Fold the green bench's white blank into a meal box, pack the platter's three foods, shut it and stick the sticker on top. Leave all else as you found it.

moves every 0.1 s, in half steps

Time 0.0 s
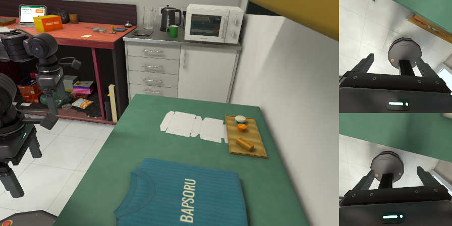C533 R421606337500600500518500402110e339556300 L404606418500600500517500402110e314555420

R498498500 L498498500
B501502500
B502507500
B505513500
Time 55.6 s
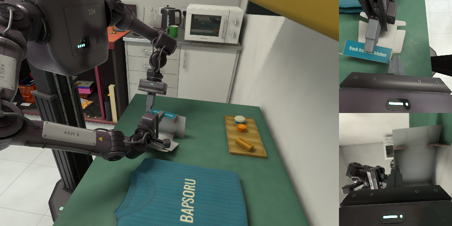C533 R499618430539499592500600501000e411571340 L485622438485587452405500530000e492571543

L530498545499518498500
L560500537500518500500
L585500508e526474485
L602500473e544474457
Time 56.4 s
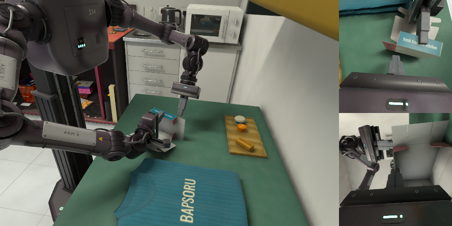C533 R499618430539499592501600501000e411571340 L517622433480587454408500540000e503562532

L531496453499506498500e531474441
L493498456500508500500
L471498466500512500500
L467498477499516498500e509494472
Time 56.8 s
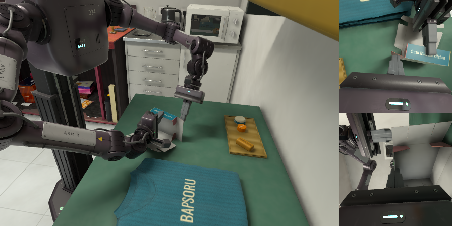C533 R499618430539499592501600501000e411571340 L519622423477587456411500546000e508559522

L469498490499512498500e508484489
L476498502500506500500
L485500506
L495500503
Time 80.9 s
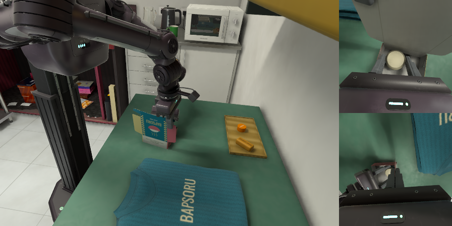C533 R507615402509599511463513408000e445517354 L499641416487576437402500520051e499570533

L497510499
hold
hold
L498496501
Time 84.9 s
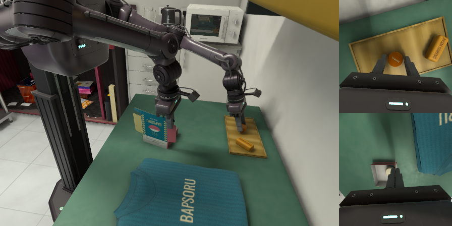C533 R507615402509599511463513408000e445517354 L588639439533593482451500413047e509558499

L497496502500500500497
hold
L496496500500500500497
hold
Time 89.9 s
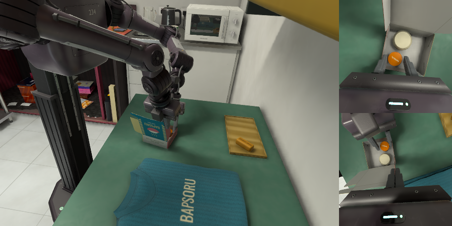C533 R504615403516594530589499455000e435516345 L506638428490593464403500525042e504564526

R495498503496480493500 L519442496499492498500
R493498504495472491500e505486509 L539444492497484499500
R495500503494468490500 L570464486495474498500
R494500501494468490500 L596488483492466498503
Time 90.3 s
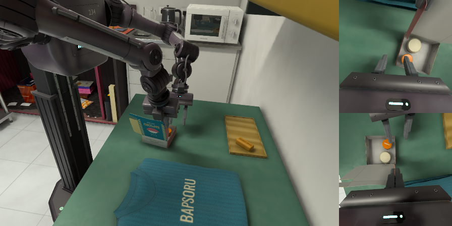C533 R503615404516594530596491475000e435513346 L517628426497592460401501510042e506561526

R496500500495476491500 L607496479490462499500
R496502497497484495500 L606498477492460498504e506498478
R496504497496492497500 L605496478491460496500e508498473
L606496480491460496500e507500468
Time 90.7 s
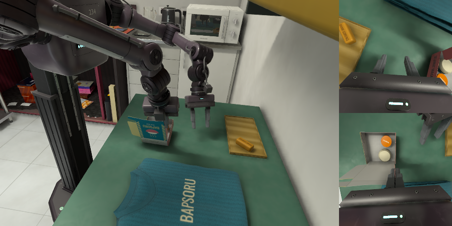C533 R503614403515594531598489485000e435512347 L539628422510589455401502484046e507560522

L606496480492460498500
L606496480492460498503
L605496482491460496500
R497500502501500497516 L605496482491460496500
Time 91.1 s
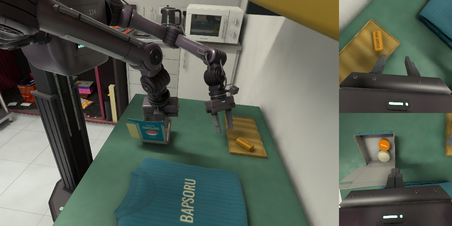C533 R503615403515594530598489485000e436512347 L562628417524586455411501455049e508561513

L600496483491462496500
L588496485492466498500
L552496491496480497500
hold
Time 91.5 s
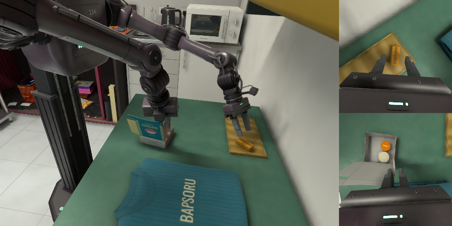C533 R502615404516594530598488486016e435512346 L581628414535583458424499435049e509560502

hold
R498494501500504500500 L494496501499500498500
R499474494504522507500 L497498502
R494452490506534510500
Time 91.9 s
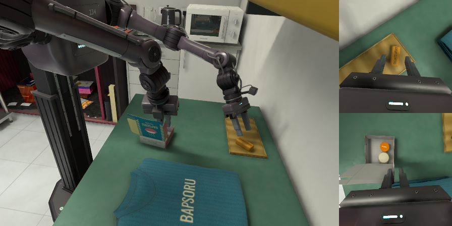C533 R502613403516594530597490478016e434512346 L581628414536583458424500435049e509560502

R477438488503512505500
R457436489498478497503
R442458503494446485500e458466491
R429486517490422478504e466478492
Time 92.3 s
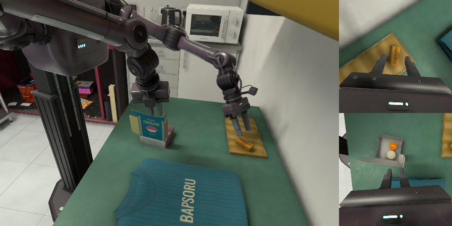C533 R495601401515594531599487491018e424505342 L581628414536583458424500435049e509561502

R425498522489412476500e468498484 L498498501
R425500522490412478500
R427500521492416477500
R434500517493424479500e476510486
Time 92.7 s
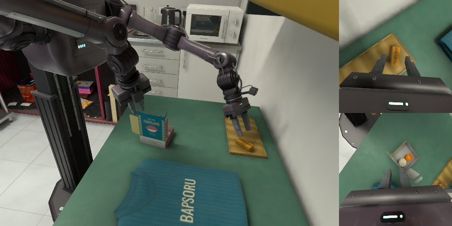C533 R477601406511594533575471559020e417504339 L581628414536583458424500435049e509561502

R458498512495452487500e490514490
hold
R498500501
hold
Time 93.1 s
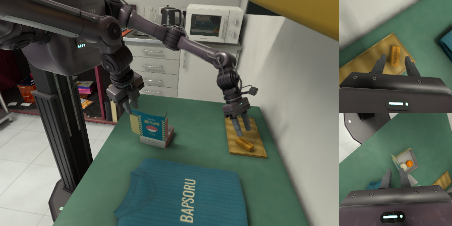C533 R473601407509594533565469570020e415506338 L581628414536583458424500435049e509560502

hold
hold
R497498504 L497496502
L496496505
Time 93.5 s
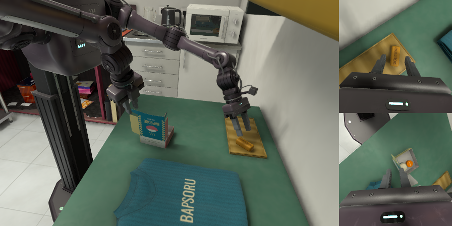C533 R473601407509594533565469569020e415506338 L581628414536583458424500435049e509560502

R499498503
hold
L498498501
hold
R497502506493488499500 L499506498500500500497
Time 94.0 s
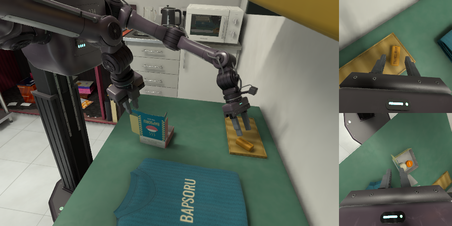C533 R473601408509594533565469569020e415506338 L581627414536583458424500435049e509560503

R498506517481464499500 L502522492501500502497
R499512526472450500500 L504534491
R501520530472448500500 L507534492501500502500
R500528525479460500500 L505534493
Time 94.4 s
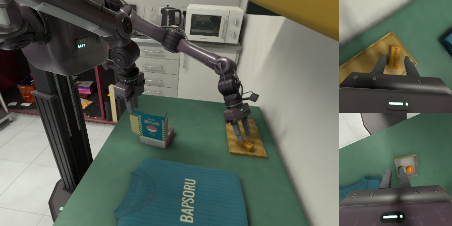C533 R473603411502598520543481588020e430500349 L582633412535584458424500435046e508562496

R497538515490482499500e546502536 L502528492
R495544507497496499497 L500520496
R495542503
R499530503500502500480 L496498500500500500497
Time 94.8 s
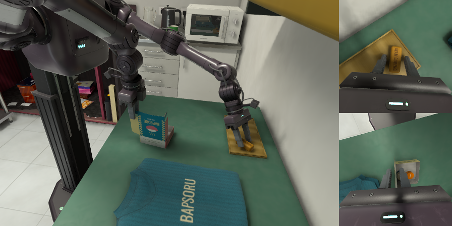C533 R473613414500599513530487594020e438502354 L583639411535584458424500435046e507563492

hold
L497496502
hold
hold
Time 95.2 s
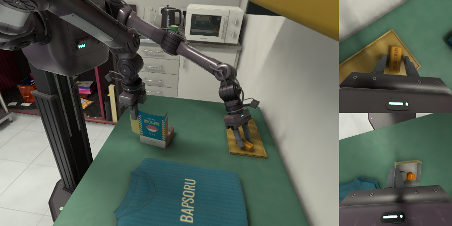C533 R474615415500599513531488594000e439503354 L583639411535584458424499435043e507563492

L496498500499500498497
hold
L497498502500500500497
hold
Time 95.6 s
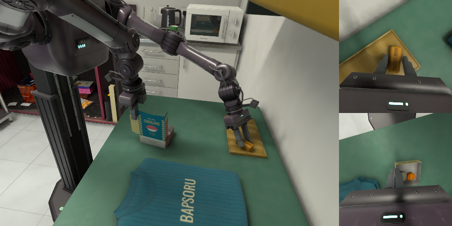C533 R474615415500599513531488594000e439503354 L583639411535584458424500435037e507563492

L497496502500500500497
hold
L497498502500500500497
hold
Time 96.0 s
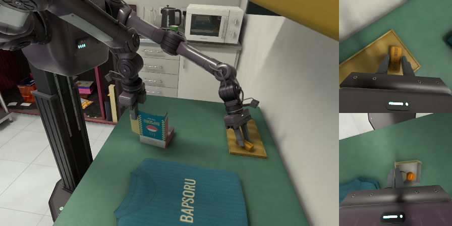C533 R474615415500599513531488594000e439503354 L583639411535584458424500435031e507563492

L496498500500500500497
hold
L497496502500500500497
hold
hold
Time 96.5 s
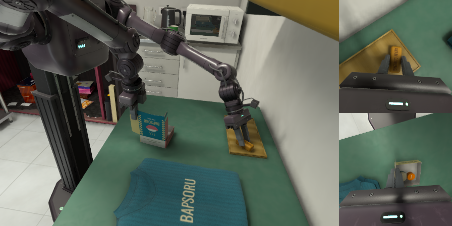C533 R474615415500599513531488594000e439503354 L583639411535584458424499435029e507563492

R498500501500506500500 L497484502
R497498502501520502500 L497458502
R499498503502542503500 L480442505500506500500e513478527
R500498504504564507500 L449442511500516500500
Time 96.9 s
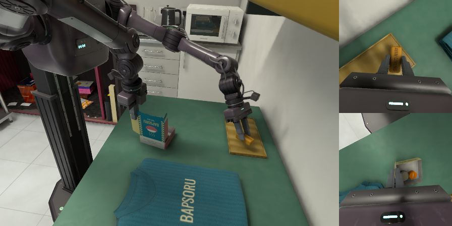C533 R474615415501599514552487584000e438505353 L580630411534584457422500438029e508560496

R503498505506576510500 L419456515500526500500
R503498505506580510500e497522486 L398482518500536500500
R504498503505582513500 L389500519500540500500
R507498501506582515500 L385506521500540500500
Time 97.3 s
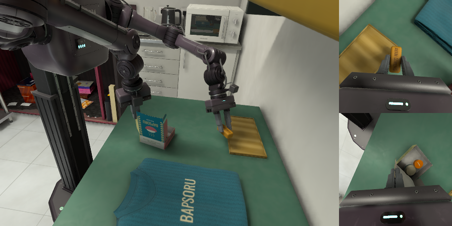C533 R475614416502598517589490545000e437509349 L562626415524584451410500457029e508561514

R508500498508582514500e495522487 L383504520500542500500
R507500496508582514500 L383504520500542500500
R505500497506580515500 L384506522501542502500e489498543
R507500496507580517500 L384506522501540502500e489498538
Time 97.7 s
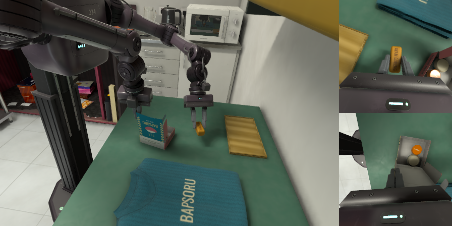C533 R477614415504598521597501477000e435514346 L534627420506584446401500490029e505562526

R504500495506570515500 L385504521500540500500e489498534
R502502495504550511500 L384506522500542500500
R501502497504528507500 L386504522500542500500
R500500500502510503500 L387502524499540503500
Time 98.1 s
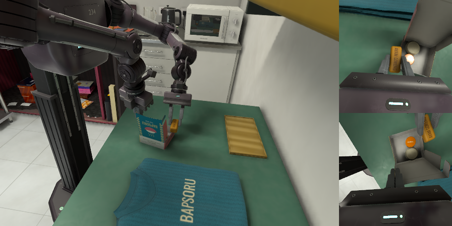C533 R478614414504597523584509447000e434517343 L509628425489584447402501521029e502562534

R498500501501502502500 L387504524501540502500
L389504523500540500500
L418502518500530500500
L462500510
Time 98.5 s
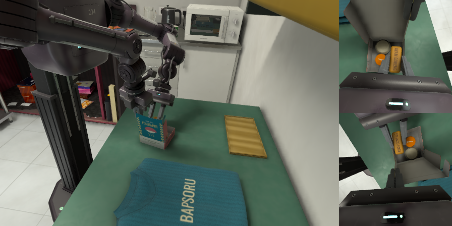C533 R478614414504597523584509446000e434518343 L490629429477584451410500543029e500563537

hold
hold
hold
hold
L499500498
